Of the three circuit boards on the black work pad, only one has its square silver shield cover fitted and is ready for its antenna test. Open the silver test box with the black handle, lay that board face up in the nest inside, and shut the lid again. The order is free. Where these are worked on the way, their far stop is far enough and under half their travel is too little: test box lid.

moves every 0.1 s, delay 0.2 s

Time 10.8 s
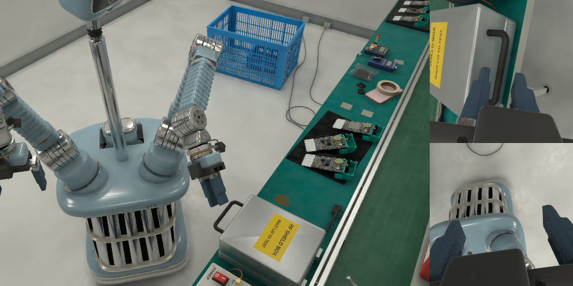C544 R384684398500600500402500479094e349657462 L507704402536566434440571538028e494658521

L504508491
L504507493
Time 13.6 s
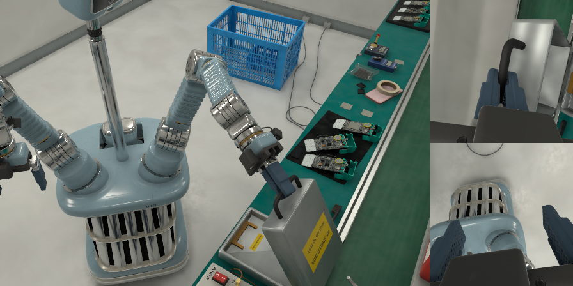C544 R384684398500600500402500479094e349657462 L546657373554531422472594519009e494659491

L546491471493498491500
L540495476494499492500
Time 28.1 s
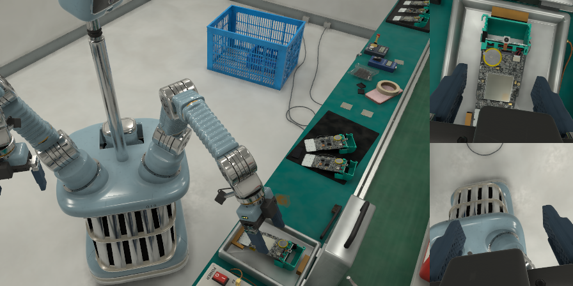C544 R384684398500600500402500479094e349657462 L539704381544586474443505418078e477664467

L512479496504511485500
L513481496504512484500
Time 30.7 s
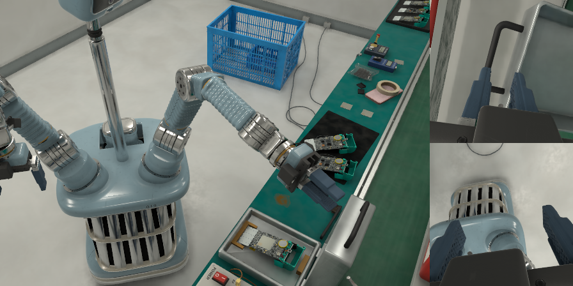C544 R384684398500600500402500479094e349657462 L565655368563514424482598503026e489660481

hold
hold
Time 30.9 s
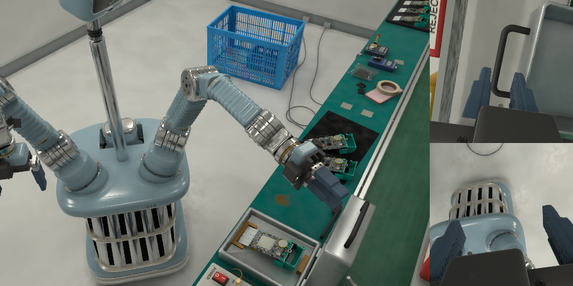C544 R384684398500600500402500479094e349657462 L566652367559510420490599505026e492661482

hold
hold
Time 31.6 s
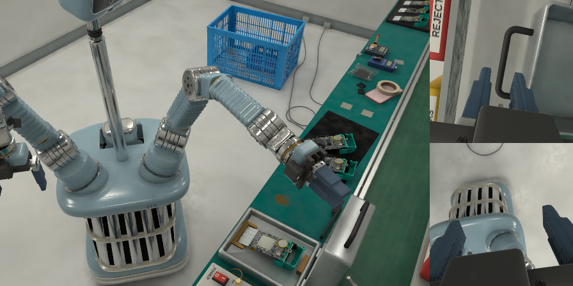C544 R384684398500600500402500479094e349657462 L566651367559510420491599505026e492661482

hold
L507499490
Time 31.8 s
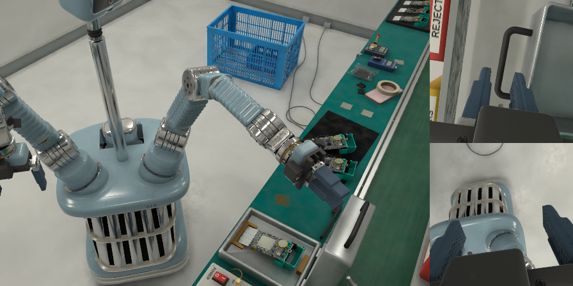C544 R384684398500600500402500479094e349657462 L566652367559510420491599505026e492661482

L513501480
L516504476
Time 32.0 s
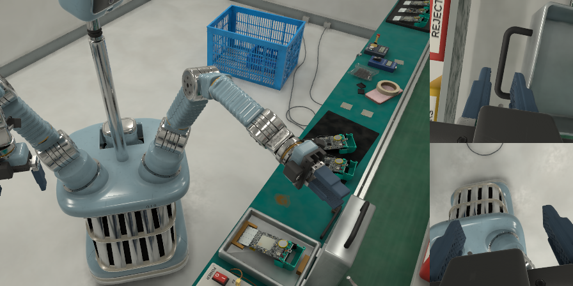C544 R384684398500600500402500479094e349657462 L566651367559510420491599505026e493662481

L514501481500501500500
L512499485
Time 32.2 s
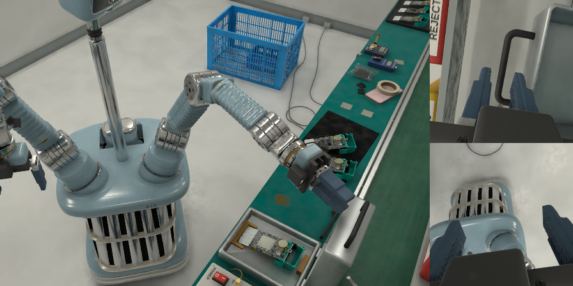C544 R384684398500600500402500479094e349657462 L569652363559510420491599506026e495664477

L510499488
L505499493
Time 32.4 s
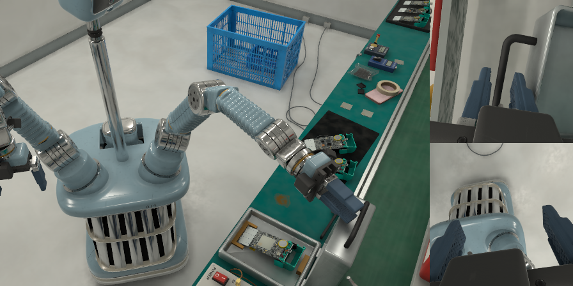C544 R384684398500600500402500479094e349657462 L573653358558510419491599506026e499670470

L501499498
hold
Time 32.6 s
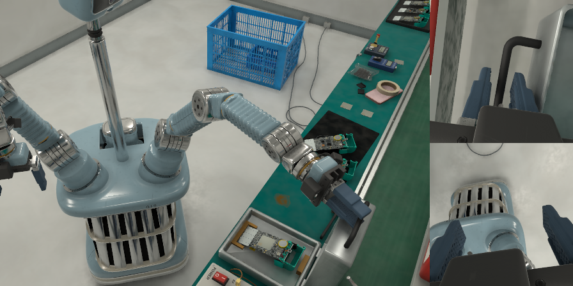C544 R384684398500600500402500479094e349657462 L574653355558510419491599506026e501672467

L499498501500500500474
L499498501
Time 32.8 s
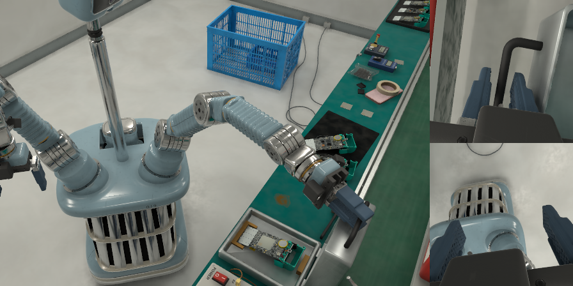C544 R384684398500600500402500479094e349657462 L575653355558510419491599506026e501672467

hold
hold
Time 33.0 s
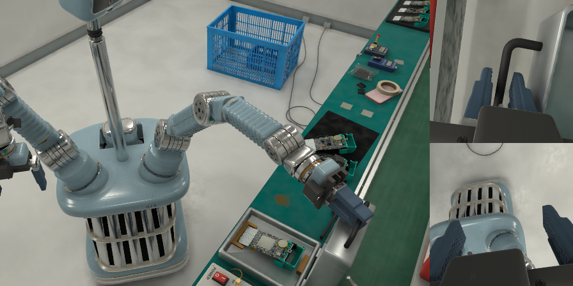C544 R384684398500600500402500479094e349657462 L575653355558511419491599506011e501672467

hold
hold
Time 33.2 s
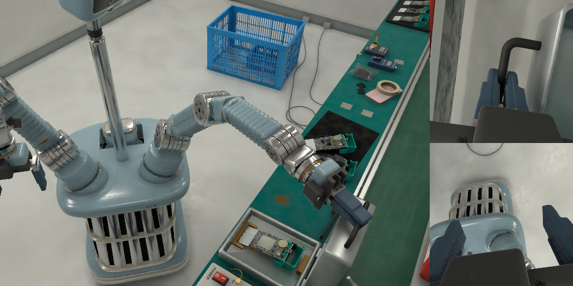C544 R384684398500600500402500479094e349657462 L575654355558511419491599507010e501672467

hold
hold
L498495501
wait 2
L484493509500500502500
L471492519501500503500
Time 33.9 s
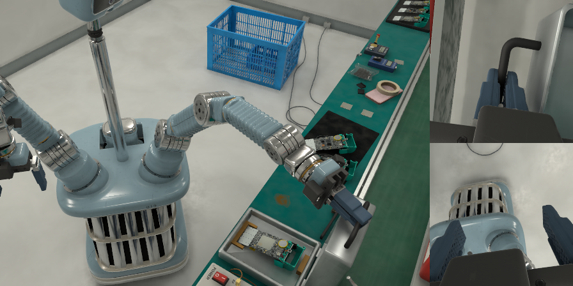C544 R384684398500600500402500479094e349657462 L575654355558511419491599507010e501673467

L458493527502500505500
L453497530503500507500
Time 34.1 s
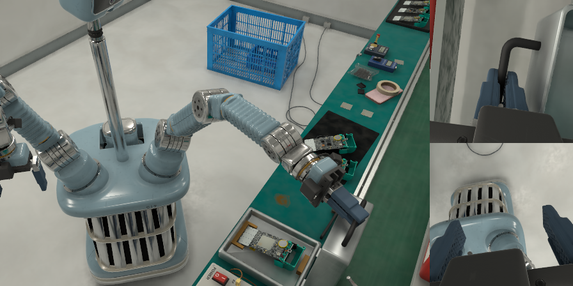C544 R384684398500600500402500479094e349657462 L570653358558513420489599508010e497668472

L450502532503501508500
L451506532503501507500
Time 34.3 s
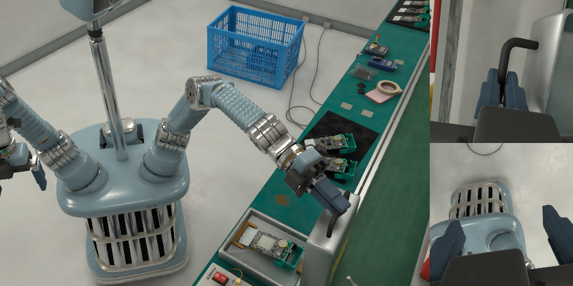C544 R384684398500600500402500479094e349657462 L561653364558518421485598511010e492662480

L451513531503501508500
L454517531503501508500
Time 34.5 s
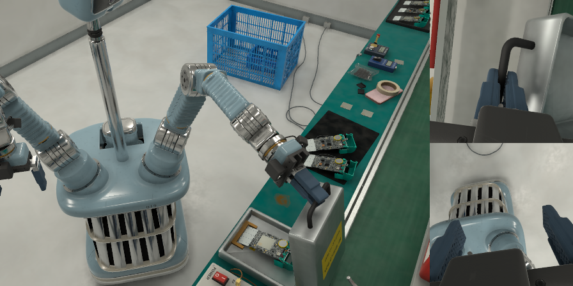C544 R384684398500600500402500479094e349657462 L551654370558522421481597514010e489658490

L455523529504501508500
L458527528504501508500
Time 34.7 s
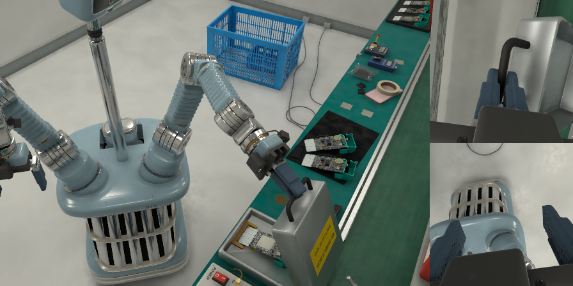C544 R384684398500600500402500479094e349657462 L542658376557527422477596516010e490657499

L460533526504501508500
L463538523504501508500
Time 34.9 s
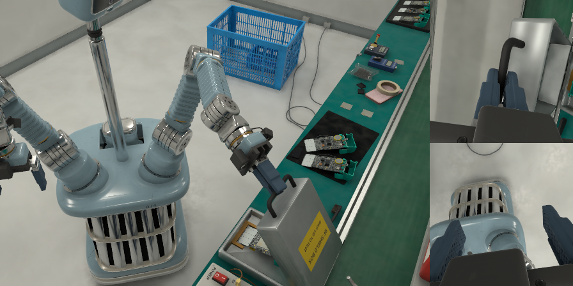C544 R384684398500600500402500479094e349657462 L533663382556531423472594519009e493657506

L467543520504501509500
L470547518505501509500
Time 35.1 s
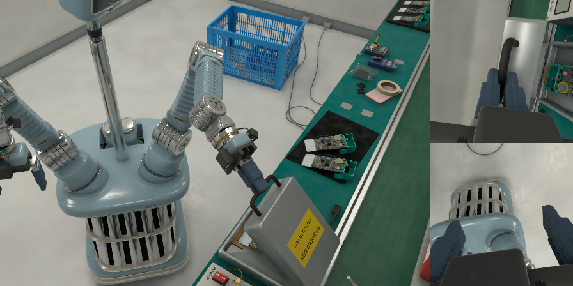C544 R384684398500600500402500479094e349657462 L526670387554536424468593521009e495658511

L473550515505501509500
L477551513505501508500
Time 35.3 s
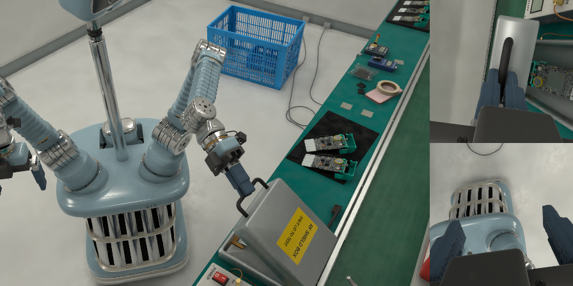C544 R384684398500600500402500479094e349657462 L521677390552539424465591523010e496659513

L482547510504501507500
L487541507504500506500
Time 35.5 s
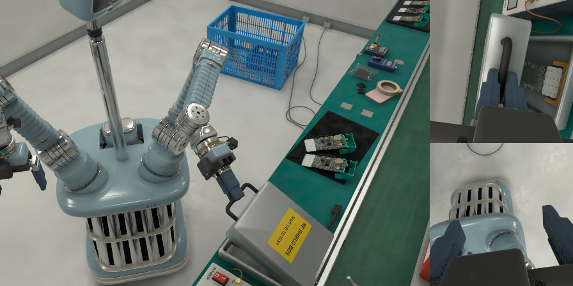C544 R384684398500600500402500479094e349657462 L515689394549545426459588526009e498660516

L491533505504500505500
L493528503503500504500
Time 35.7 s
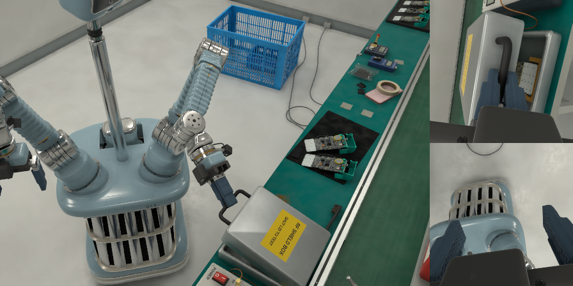C544 R384684398500600500402500479094e349657462 L512696395548547426457586527010e498660517

L495522502503501503500
L496518502502501503500
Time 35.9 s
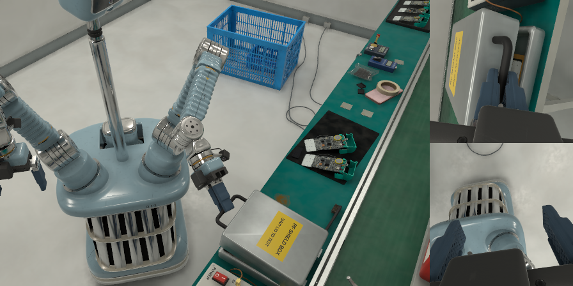C544 R384684398500600500402500479094e349657462 L511704396547551427454584529010e498660516

L497511501
L498505500501500501520
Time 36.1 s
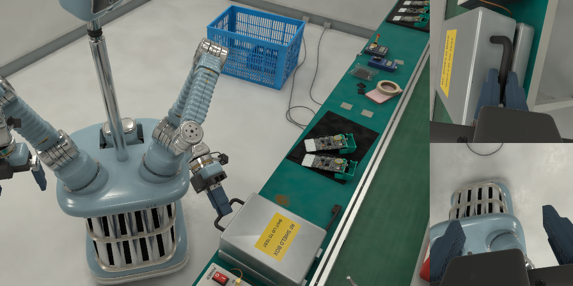C544 R384684398500600500402500479094e349657462 L510707397545552428453583530010e498660516

L499500500
hold
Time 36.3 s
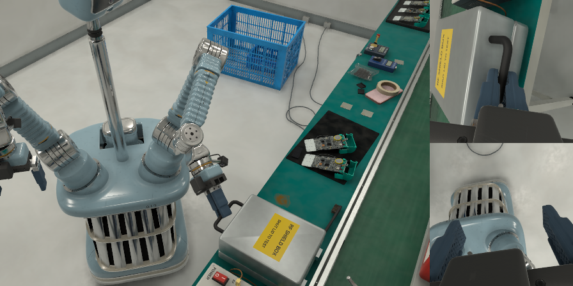C544 R384684398500600500402500479094e349657462 L510709397545552428452583530010e498660516

hold
hold
